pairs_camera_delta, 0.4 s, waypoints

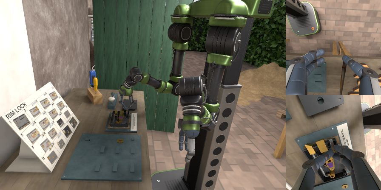R -108 82 1253, 1 94 33, 98 6 -20, 0, tips 0 -7 146, 12 9 147, -12 5 145. L 154 206 681, -5 93 37, -2 37 -93, 45, tips 0 32 145, 12 -31 146, -12 -30 147. Base. Camera 616, 6 -93 -37

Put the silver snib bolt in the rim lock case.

R: position x=+0 y=+4 z=+2 rotation rx=-0.6 ry=-0.4 rz=-0.1 thumb thumb_x=+0 thumb_y=+3 thumb_z=-2 index index_x=+0 index_y=-7 index_z=-3 middle middle_x=+0 middle_y=+0 middle_z=-1 | L: position x=+0 y=+1 z=+0 grip=+1 thumb thumb_x=+0 thumb_y=+1 thumb_z=+0 index index_x=+0 index_y=+0 index_z=+1 middle middle_x=+0 middle_y=+0 middle_z=+0 | base forward=+0 left=+0 turn_left=+0.0
